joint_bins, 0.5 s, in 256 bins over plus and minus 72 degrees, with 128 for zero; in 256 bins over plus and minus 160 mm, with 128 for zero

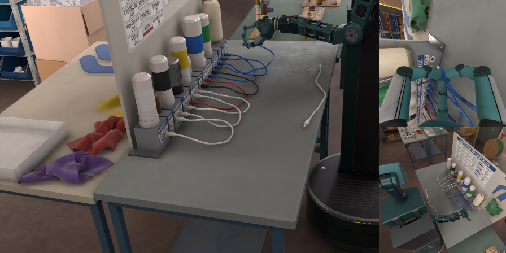R joints 113 8 88 -107 18 -54, -53 -541 68, 11 -79 -61, 30 61 -74, 11, tips 0 -12 135, 13 7 135, -13 7 135. Torso joints 702. Base. Camera 1917 -52 850, -80 -33 -50, -31 94 -12

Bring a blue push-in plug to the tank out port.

128 144 99 147 138 123 0 128 127 128 128 128 128 128 128 128 128 128 128 128
